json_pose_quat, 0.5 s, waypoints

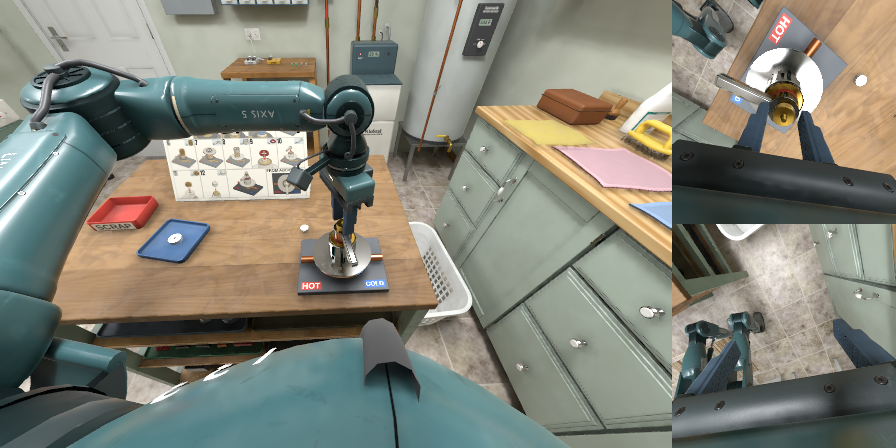R 311 -438 256, 0 0 -100, 0 -100 0, 110. L 420 53 155, -1 1 -100, 82 58 -1, 36. Base. Head 10 46. Camera 109 14 469, 69 12 -72, 17 -99 0
{"right": {"position": [0.311, -0.438, 0.256], "rotation": [0.000, -1.000, 0.000, 0.000], "gripper": 0.110}, "left": {"position": [0.420, 0.053, 0.155], "rotation": [0.006, -0.460, -0.888, 0.000], "gripper": 0.036}, "base": [0.000, 0.000, 0.000], "head": [0.169, 0.798]}

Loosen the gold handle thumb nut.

{"left": {"position": [0.420, 0.053, 0.156], "rotation": [0.003, -0.466, -0.885, -0.002], "gripper": 0.000}}
